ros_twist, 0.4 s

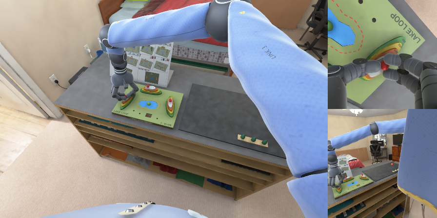R 688 349 63, -4 4 -100, -52 85 5, 3, tips 0 -14 159, 15 11 159, -15 12 160. Base. Camera 132 15 716, 61 12 -78, 20 -98 0

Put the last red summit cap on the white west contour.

twist: {linear: {x: 0.000, y: 0.000, z: 0.000}, angular: {x: 0.00, y: 0.00, z: 0.00}}
gripper: {position: 0.014}
thumb: {thumb_x: 0.000, thumb_y: -0.021, thumb_z: 0.002}
index: {index_x: 0.000, index_y: 0.023, index_z: 0.003}
middle: {middle_x: 0.000, middle_y: 0.020, middle_z: 0.001}
cmd_vel: {linear: {x: 0.000, y: 0.000}, angular: {z: 0.000}}
